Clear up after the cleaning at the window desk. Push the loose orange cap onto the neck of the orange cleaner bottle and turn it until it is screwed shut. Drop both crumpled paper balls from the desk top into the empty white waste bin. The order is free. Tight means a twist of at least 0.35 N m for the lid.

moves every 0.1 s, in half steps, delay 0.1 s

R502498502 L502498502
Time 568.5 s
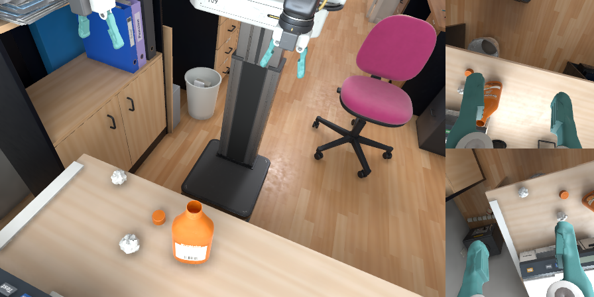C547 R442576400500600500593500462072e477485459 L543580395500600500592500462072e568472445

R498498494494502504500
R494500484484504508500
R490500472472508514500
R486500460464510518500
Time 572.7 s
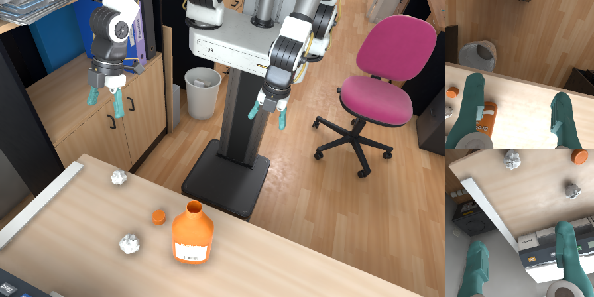C547 R438619389485594470589500454072e479525461 L543623395500600500592500462072e568515443

R502542502e500546498 L500544502e500544498
R502540502e500544500 L502540502e500544500
R502540502e500544500 L502540502e500544500
R500544502e498546498 L502544502e500544498
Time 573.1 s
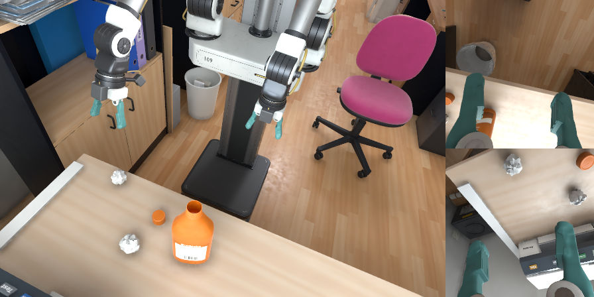C547 R438628389485594470589500454072e479534461 L543632395500600500592500462072e568524443

R500544502e500546498 L502544502e500544498
R500542502e500546498 L500542502e500544500
R502542502e500546500 L500542502e500544500
R502544502e500546498 L500544502e498546498
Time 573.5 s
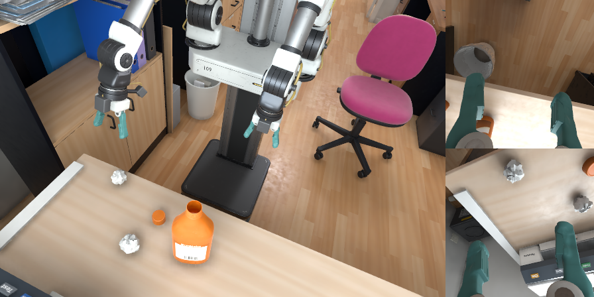C547 R438637389485594470589500454072e479543461 L543641396500600500592500462072e568533443

R502542502e500546498 L502542502e500544500
R500542500e500546500 L502542502e500544500
R500542500e500546500 L502542502e500546500
R500542502e500546500 L500544500e500546498
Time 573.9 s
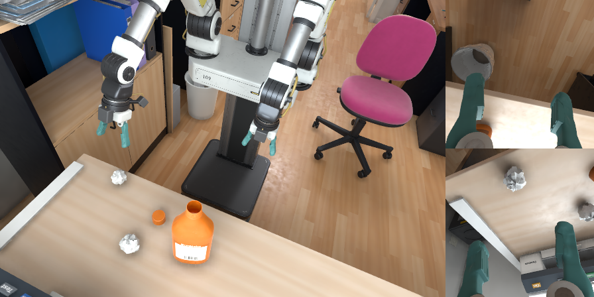C547 R438646389485594470589500454072e479552460 L543650396500600500592500462072e568542443

R502542502e500546500 L500544500e500546498
R502544502e500546500 L500544502e500546498
R502544502e500546500 L500544502e500546500
R500544502e500546500 L502544502e500546500
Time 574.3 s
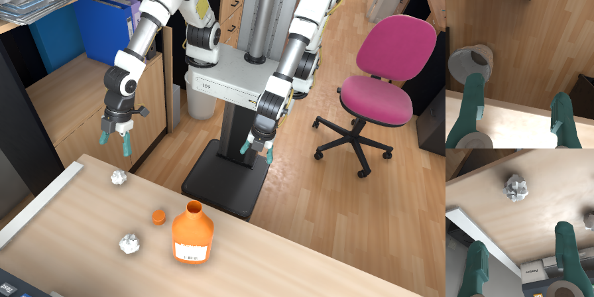C547 R438655389485594470589500454072e479562461 L543659396500600500592500462072e568551443

R500544502e500546498 L502544502e498546498
R500544502e500546498 L500544502e498546498
R502540502e500544500 L500542502e500544500
R502536502e500542502 L502536502e502544502
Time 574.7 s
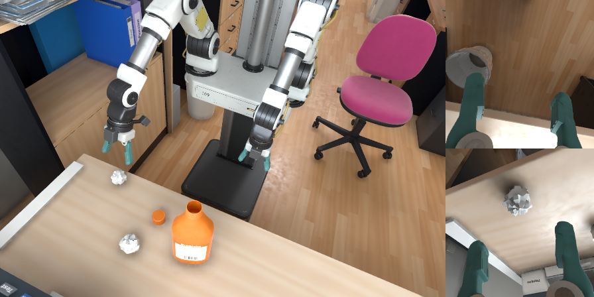C547 R438664389485594470589500454072e479571461 L543668396500600500592500462072e568560443

R500530502e502542504 L502530502e504542506
R500524502e502532502 L500524500e502532506
R500516500e500522500 L500516500e500522502
R502508500 L500510502
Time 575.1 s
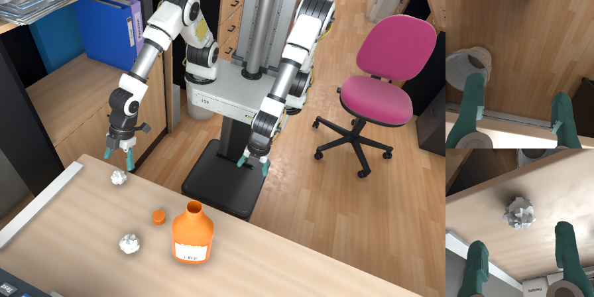C547 R438670390485594470589500454072e479577461 L543674395500600500592500462072e568567445

hold
hold
R500500502
hold
hold
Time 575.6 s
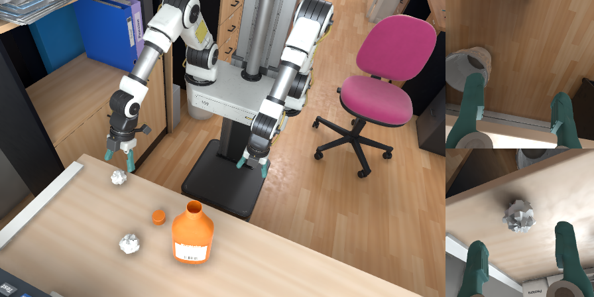C547 R438671389485594470589500454072e479577461 L543675396500600500592500462072e568567444

R498518496
R496536490
R494550484
R492552484
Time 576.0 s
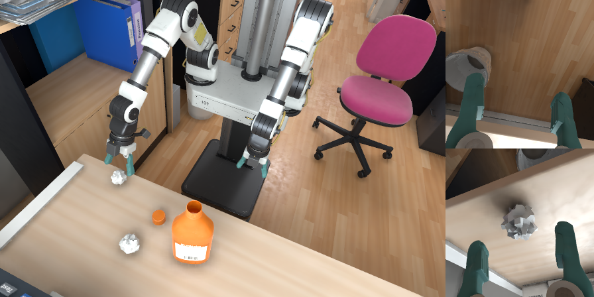C547 R437677387485594470589500454072e477581457 L543675396500600500592500462072e568567444

R494548486
R494540488
R498522494
R500508498
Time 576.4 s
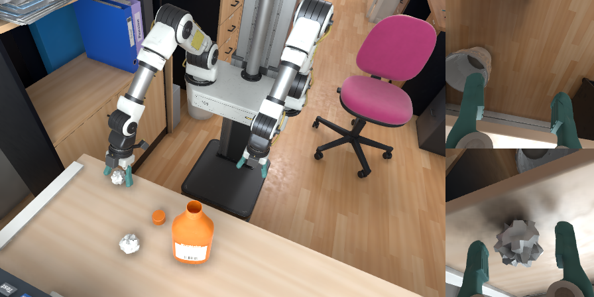C547 R436685385485594470589500454072e475586453 L543675396500600500592500462072e568567445

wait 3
R500498502500500500460
R500498502500500500460
R500498502500500500460
hold
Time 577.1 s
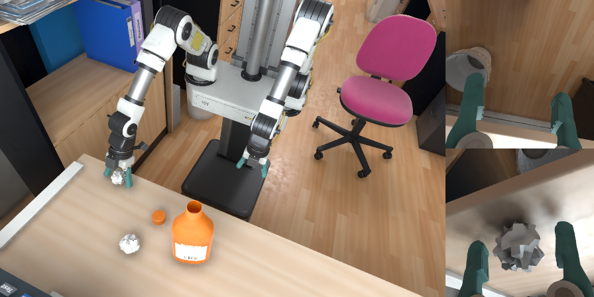C547 R436686385485594470589500454062e474586453 L543675396500600500592500462072e568567444

R502498502500500500463
hold
hold
hold
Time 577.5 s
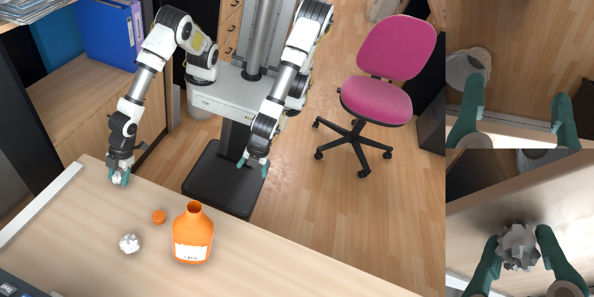C547 R436685385485594470589500454031e475586453 L543675396500600500592500462072e568567444

R502484504
R504456508498498502491
R518450528492498504500
R538472558482498508500 L502498502
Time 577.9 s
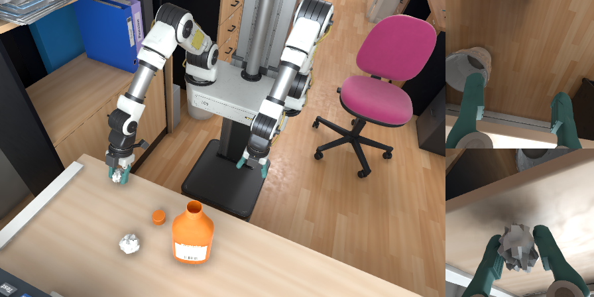C547 R437679387484593468589500455028e477581457 L543675396500600500592500462072e568567444

R554512578474498512504
R560550582468498514500
R556582564466496516500
R552602538464496516500
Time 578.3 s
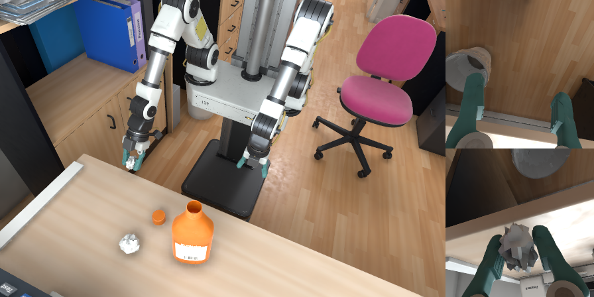C547 R448687401476583449590500457028e475577464 L543675396500600500592500462072e568567444

R546610504460494516500
R536608470460494514500
R526606442462494514500
R518598422466492512500
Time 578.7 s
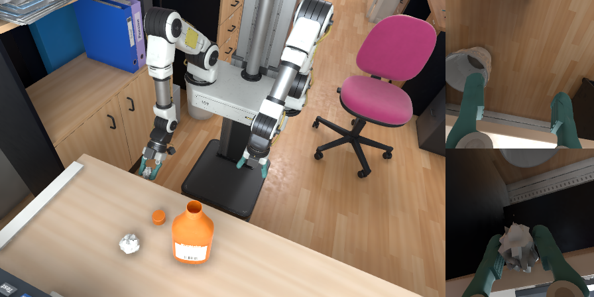C547 R455707399471567431592498460028e464599448 L543675396500600500592500462072e568567444

R510588408470492512500
R504578396474490512500
R500570390478490510500
R498562386480490508500
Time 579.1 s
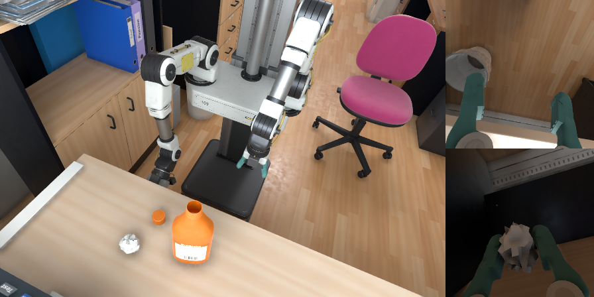C547 R457724380471549418594498465028e465625439 L543675396500600500592500462072e568567445

R498556384484490508500
R496552384486488508500
R496544398488490508500
R496532420490492506500
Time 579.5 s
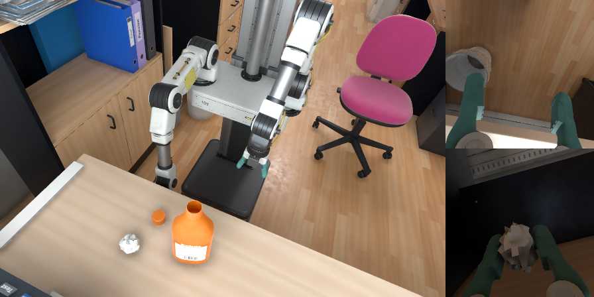C547 R456736356474538411596499472028e471648438 L543675396500600500592500462072e568567445

R498520448494494504500
R500506478
hold
hold
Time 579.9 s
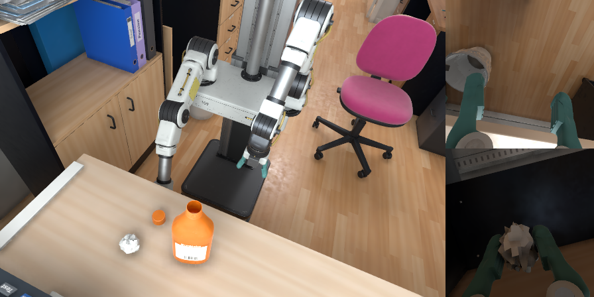C547 R456740348476534409597500475028e475658440 L543675396500600500592500462072e568567445

hold
hold
R500498500
R500498500500500500540
R500498500500500500540
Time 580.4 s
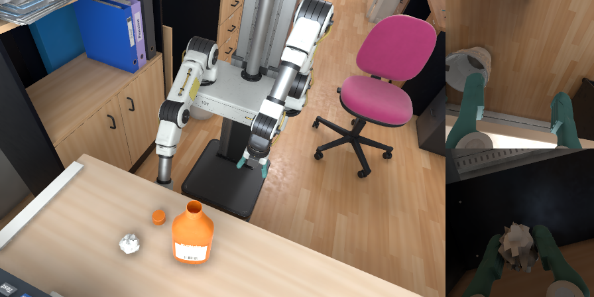C547 R456740347476534409597500475028e475658440 L543675396500600500592500462072e568567445

R500498500500500500540
R500498502500500500540
R500496502500500500540
R500496502500500500523
